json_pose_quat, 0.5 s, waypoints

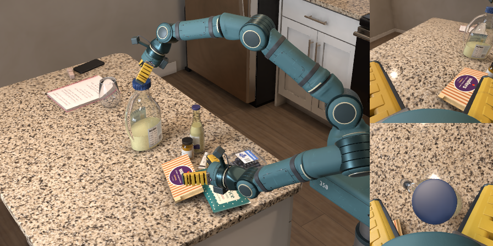R 452 -795 295, 47 -33 -82, -58 -82 0, 87. L 570 -279 223, 34 -93 -14, -94 -34 -7, 87. Camera 1343 891 1241, -46 -72 -52, -83 56 -4
{"right": {"position": [0.452, -0.795, 0.295], "rotation": [0.092, 0.909, -0.288, 0.286], "gripper": 0.087}, "left": {"position": [0.570, -0.279, 0.223], "rotation": [0.356, 0.604, -0.453, 0.550], "gripper": 0.087}}

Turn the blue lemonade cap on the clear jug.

{"right": {"position": [0.452, -0.798, 0.270], "rotation": [0.096, 0.908, -0.287, 0.290], "gripper": 0.083}, "left": {"position": [0.569, -0.278, 0.224], "rotation": [0.356, 0.604, -0.455, 0.549]}}
